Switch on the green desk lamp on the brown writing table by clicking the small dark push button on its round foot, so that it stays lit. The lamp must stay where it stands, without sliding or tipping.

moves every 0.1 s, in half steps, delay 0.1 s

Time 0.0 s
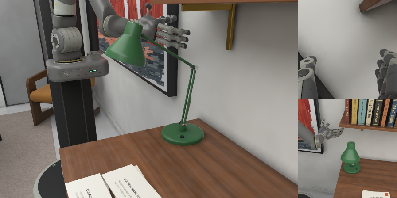C521 R529528529598507520516540410152t500408676i530590678m500590678r470590678e414447555

hold
R494510499500498504500
R483526497498496511500
R473546491499496518500
R466564487497496524500
R462578482494498529500
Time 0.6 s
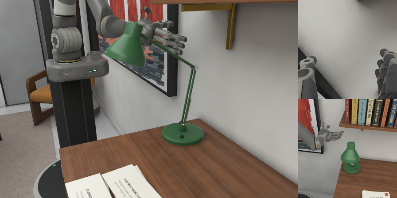C521 R525536528596517522514540410152t500408676i530590678m500590678r470590678e414447554

R460584474493500531500
R460586466490502532500
R462586459489504531500
R465582453485508528500
R468580448483512529500
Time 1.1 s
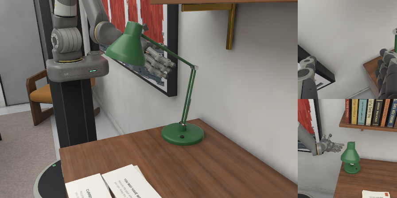C521 R514560518588544518502535406152t500408676i530590678m500590678r470590678e417448550

R469578447481514528500
R469574442480518525500
R471570439478520524500
R475564436478520522500
R478558436476520521500
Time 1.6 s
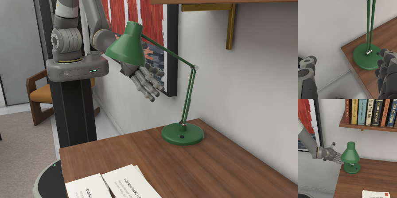C521 R506582502576565495481515403152t500408676i530590678m500590678r470590678e422451544

R477556433474522520500
R478550431474522517500
R479546429475524515500
R483540427475522515500
R485532428476520513500
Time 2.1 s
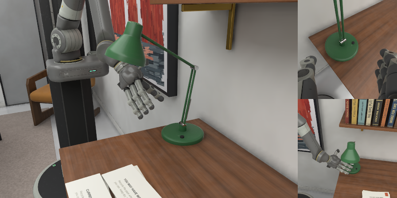C521 R500597482561572466462488408152t500408676i530590678m500590678r470590678e435456541

R489524437480518509500
R495514450485514505500e556528515
R498506468489508503500e542520516
R501502487e521510512
Re508504507
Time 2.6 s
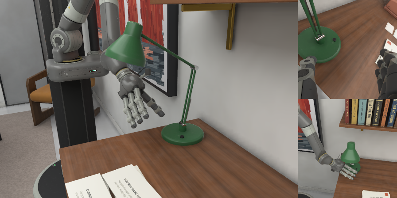C521 R497602468551570450453473416152t500408676i530590678m500590678r470590678e450464543

hold
hold
R504500489499502502500
R512502468496504502500e528518508
R522508448493506503500e554534516
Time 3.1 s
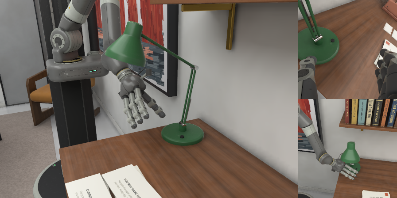C521 R498602466550569448452472417152t500408676i530590678m500590678r470590678e452464544

R533510433492508505500e569550521
R537512434492506505500e573558523
R541512443493506503500e567560521
R542512457495504501500e556554520
R538512472e545546515
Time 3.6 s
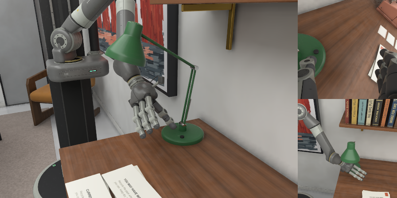C521 R508605450545568442449466421152t500408676i530590678m500590678r470590678e468477548

R532512482e532536512
R526510488e523528509
R517508494e516520508
R505512499e512516503
R500512500e509514501
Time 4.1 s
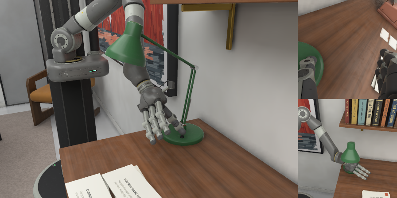C521 R515608446545567441449465421152t500408676i530590678m500590678r470590678e476486550

R498512499e507512500
R500512500e507510500
R500510500e507510500
R500512500e508510502
R500510500e507510504
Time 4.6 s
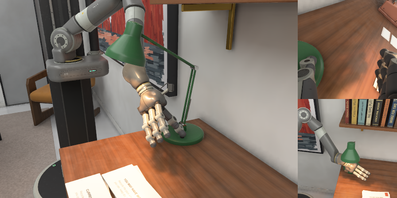C521 R515610446546567442449466421152t500408676i530590678m500590678r470590678e477488550

Re509512508
hold
Rt500499499
R500500500t500498499
R500488500
R488478504
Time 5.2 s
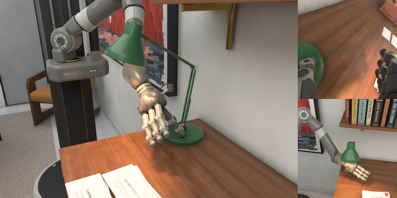C521 R515610446546568442449467421152t500407676i530590678m500590678r470590678e477488549

R468472514
R455472529t500501500e475462518
R447472543504496498500e464452513
R453470556506494494500e455446513
R464472567508492495500e451444515
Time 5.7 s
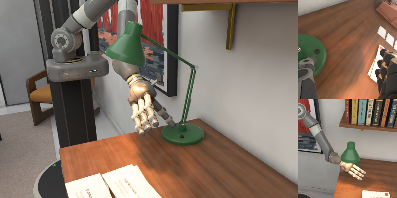C521 R505602453547568443450467420152t500408675i530590678m500590678r470590678e471479553

R478476575509490496500e450446521
R488478582510490495500e449450523
R498480581510492495500e451456524
R506482576509492496500e455462524
R507486562508492495500e463470520
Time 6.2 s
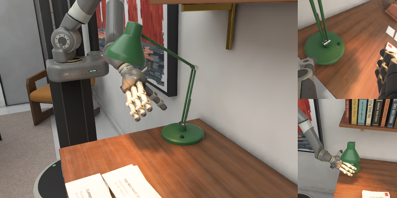C521 R501596475554569452455476414152t500408675i530590678m500590678r470590678e458466559

R506488548505494496500e471478513
R503494530504496498500
R502498513
hold
hold
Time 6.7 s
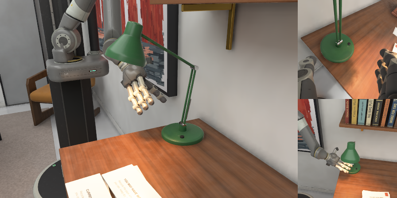C521 R502594484557570457458480412152t500408675i530590678m500590678r470590678e451461563

hold
hold
hold
hold
hold
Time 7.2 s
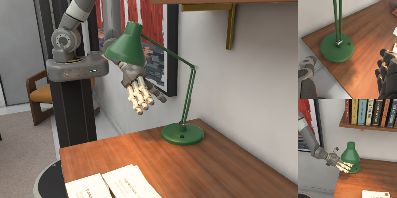C521 R502594484557570457458480412152t500408675i530590678m500590678r470590678e451461562

hold
hold
hold
hold
hold
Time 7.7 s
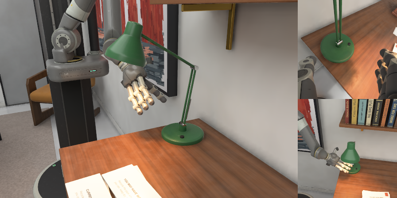C521 R502594484557570457458480412152t500408675i530590678m500590678r470590678e451461562

done
